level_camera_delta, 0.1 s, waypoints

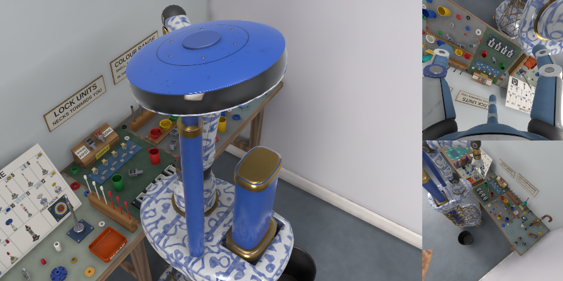R -110 886 1115, 0 100 0, -58 0 -81, 142, tips 0 -82 147, 71 41 147, -71 41 147. Base. Camera 1376, 0 72 69, 100 0 0

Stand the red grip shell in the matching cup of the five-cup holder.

R495515503500500500488t500510500i491495500m509495500 B500500500
